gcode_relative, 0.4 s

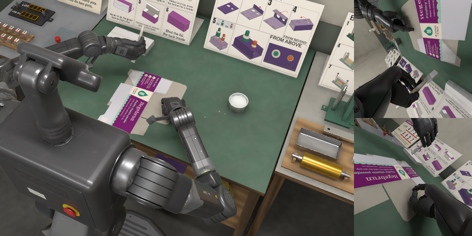R 466 -45 795, 13 17 -98, 81 54 21, 0, tips 32 78 95, 28 109 122, 5 40 64, -10 38 59, -22 37 54. L 623 163 948, 94 4 -35, 7 95 29, 8, tips 16 -34 124, 21 -58 125, 4 -57 125, -13 -53 122, -28 -54 109. Base. Camera -319 -427 1976, 54 24 -81, 42 -91 1

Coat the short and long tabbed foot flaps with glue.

T2 G91 G1 X-19.7 Y-9.0 Z-1.1 A8.6 B-8.7 C-11.2 S0.0
T2 M100 (thumb) -1.3 0.2 1.0
T2 M100 (ring) 0.8 1.2 -0.4
